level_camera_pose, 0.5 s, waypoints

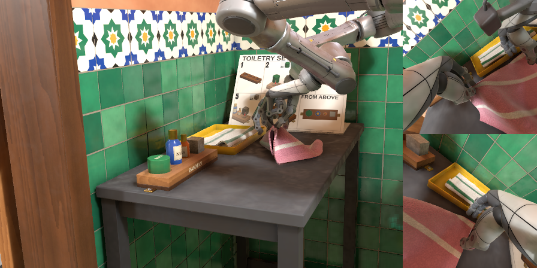R 210 317 1423, 0 100 0, -89 -1 46, 58, tips 13 14 134, 25 87 135, 7 90 135, -11 43 71. L 197 264 1248, -20 98 9, 88 22 -43, 1, tips 19 -50 132, 26 -67 135, 5 -66 135, -11 -46 60. Base. Camera 1186, -1 22 98, 100 4 0
R553579606500600500411499546058t500500500i500500500m500500500r500500500 L549566562480598509588522457001t500500500i500500500m500500500r500500500 B500500500

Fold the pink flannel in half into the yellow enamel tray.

R563582599500600500413500549057t500499500i501501500m500498500 L549566561480597510587522457000t504469482i496521492m500518490r500501500
